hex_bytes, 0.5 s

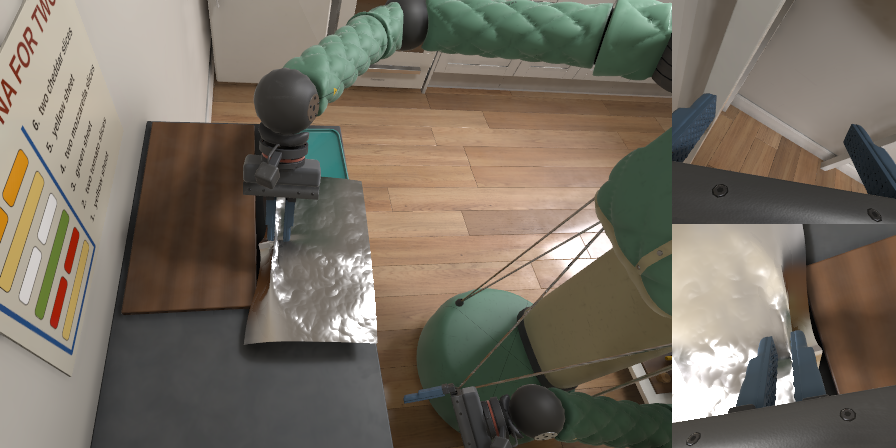R -7 582 358, 1 89 -46, -100 0 -2, 14. L 276 824 100, -89 44 -12, -29 -33 90, 110. Camera 1559, 12 83 55, 99 -15 0

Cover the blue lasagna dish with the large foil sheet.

79A72F3A57037CC9D3834800800800800800800000
